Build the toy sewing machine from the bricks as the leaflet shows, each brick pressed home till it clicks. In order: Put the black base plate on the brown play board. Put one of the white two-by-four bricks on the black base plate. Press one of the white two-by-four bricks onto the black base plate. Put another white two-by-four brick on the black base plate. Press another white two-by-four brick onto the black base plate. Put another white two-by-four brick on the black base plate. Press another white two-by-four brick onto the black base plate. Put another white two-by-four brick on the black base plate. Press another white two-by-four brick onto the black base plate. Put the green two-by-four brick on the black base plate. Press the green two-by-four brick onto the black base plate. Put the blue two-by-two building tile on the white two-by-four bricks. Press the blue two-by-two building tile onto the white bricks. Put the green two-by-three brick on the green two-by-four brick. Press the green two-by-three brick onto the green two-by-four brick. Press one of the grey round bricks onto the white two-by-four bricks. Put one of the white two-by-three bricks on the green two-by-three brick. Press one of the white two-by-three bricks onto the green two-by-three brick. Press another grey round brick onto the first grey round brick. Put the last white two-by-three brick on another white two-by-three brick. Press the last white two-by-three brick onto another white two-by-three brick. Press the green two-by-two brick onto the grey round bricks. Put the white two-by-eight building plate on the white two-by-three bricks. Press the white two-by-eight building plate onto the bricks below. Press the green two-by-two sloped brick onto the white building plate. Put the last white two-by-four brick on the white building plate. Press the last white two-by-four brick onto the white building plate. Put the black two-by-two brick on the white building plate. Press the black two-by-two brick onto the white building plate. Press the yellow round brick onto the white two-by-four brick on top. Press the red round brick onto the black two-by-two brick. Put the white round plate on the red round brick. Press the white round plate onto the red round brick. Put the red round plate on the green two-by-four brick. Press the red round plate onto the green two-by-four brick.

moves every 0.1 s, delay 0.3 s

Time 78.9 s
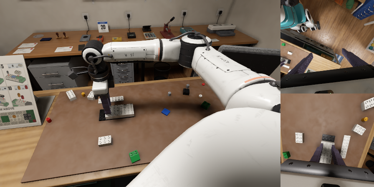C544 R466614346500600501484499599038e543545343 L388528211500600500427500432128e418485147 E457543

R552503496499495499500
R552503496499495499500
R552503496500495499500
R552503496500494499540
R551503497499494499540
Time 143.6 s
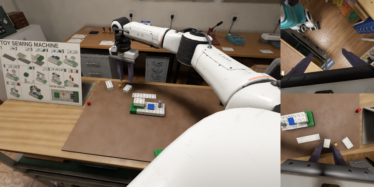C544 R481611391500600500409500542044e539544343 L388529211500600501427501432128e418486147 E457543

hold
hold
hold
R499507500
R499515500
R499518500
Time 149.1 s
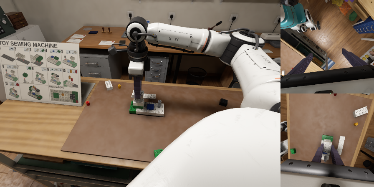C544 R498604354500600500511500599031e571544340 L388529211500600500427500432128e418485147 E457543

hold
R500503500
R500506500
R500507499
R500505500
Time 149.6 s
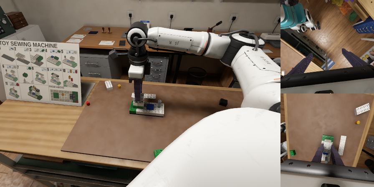C544 R498606354500600500512500599031e571545340 L388529211500600500427500432128e418485147 E457543

R501503500
R502501500
R502501499499500499500
R500501499
R497501499
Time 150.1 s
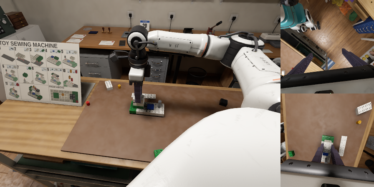C544 R498608354500600500512500599031e572545340 L388529211500600500427500432128e418485147 E457543

R496501500
R497501501
R499501502
R500502501
R500502500501500501514
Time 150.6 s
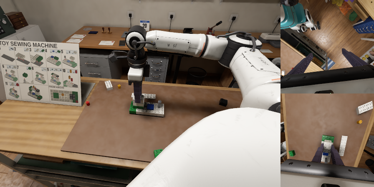C544 R498608354501600499513500599031e570545340 L388529211500600500427500432128e418485147 E457543

hold
hold
hold
hold
hold
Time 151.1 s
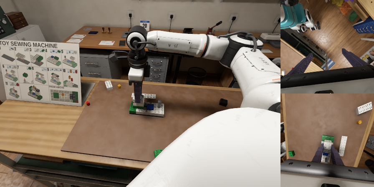C544 R498608354500600500512500599041e571545340 L388529211500600500427500432128e418485147 E457543

R500498500
R500489500
R500480500
R500485500
R500495500
hold
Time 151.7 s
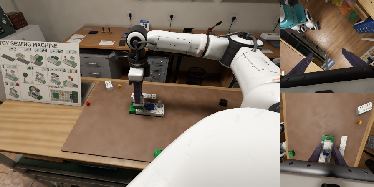C544 R498607354500600500512500599045e571545340 L388529211500600500427500432128e418485147 E457543

R500500500500500500468
R500500500
hold
hold
hold
hold
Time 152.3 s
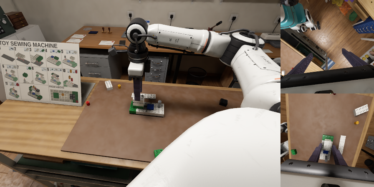C544 R498603354500600500512500599041e571544340 L388529211500600500427500432128e418485147 E457543

R500501500
R500504500
R500507500
R500512500e500499500
R500516500
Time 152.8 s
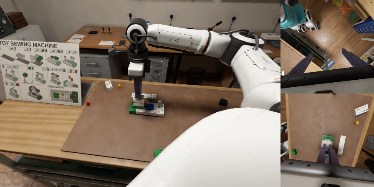C544 R498603354500600500512500599013e571544340 L388529211500600500427500432128e418485147 E457543

R501517500
hold
hold
R500506500
R500497499
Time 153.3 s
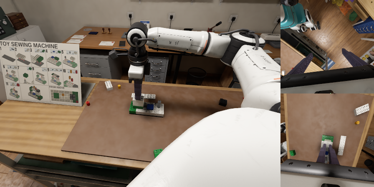C544 R497605355499600501512499599013e571544341 L387529211500600501427501432128e417486147 E457543

R501489499
R505482499500499500500
R522485496500497500500
R539492494500494500500
R549500493500493500500
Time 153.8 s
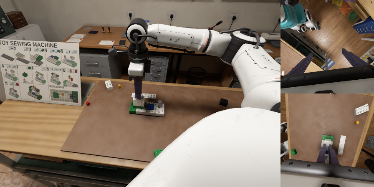C544 R499601354500600500512500599013e572542340 L388529211500600500427500432128e418485147 E457543

R552506492499492500500
R553509492499491499500
R553510492499492499500
R553510492500492500500
R553510492500492500540
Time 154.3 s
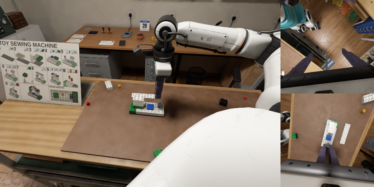C544 R524601350500600500498500600013e595540327 L388529211500600500427501432128e418485147 E457543

R553509492499492499540
R553509492499492499540e528493457
R553509492500491500540
R552509492500491500531
R553510492500492499500
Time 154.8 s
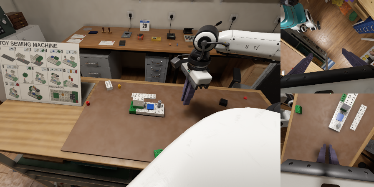C544 R554607346500600500483500599023e615535304 L388529211500600500427501432128e418485147 E457543

R553510493500492499500
R553509493500492499500e508494463
R553509492500492499500e506499466
R553509492500492500500
R553509493500491500500
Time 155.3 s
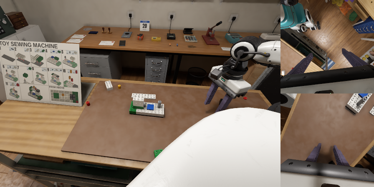C544 R582612342500600500467500595054e624530281 L388529211500600500427500432128e418485147 E457543

R552509492499491499500
R548508493500492499500e501504482
R537506495500494499500
R524505496500497499500
R511502498
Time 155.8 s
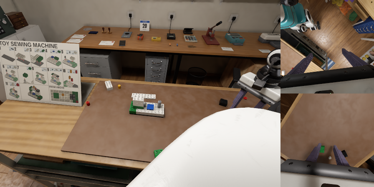C544 R608617339500600500454500589054e625529269 L388529211500600500427500432128e418485147 E457543

hold
hold
R500500500500499500500
hold
hold
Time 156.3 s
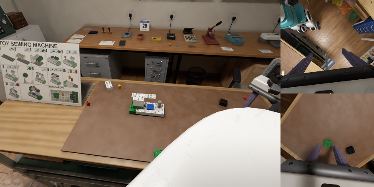C544 R617618337500600500451500587054e625531265 L388529211500600500427500432128e418485147 E457543

R500507501
R500514501500501500500
R500516501
R500514501
R500509500
